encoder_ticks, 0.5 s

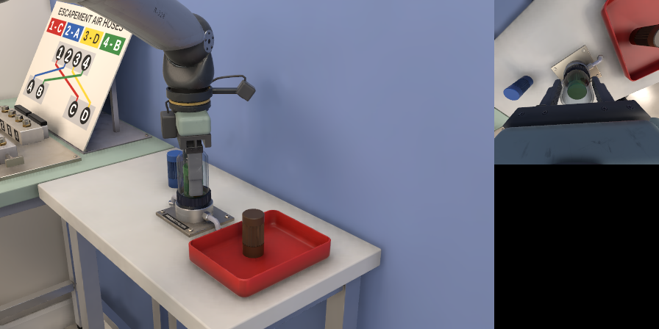R joints 9 37 30 86 -20 62 -127, 602 115 70, 0 0 -100, -46 -89 0, 60. Torso joints 414. Camera 130 -588 444, 59 71 -38, 77 -64 0
2147,2468,2392,3028,1819,2757,606,60,414

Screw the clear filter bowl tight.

2209,2494,2493,3028,1748,2776,137,60,414
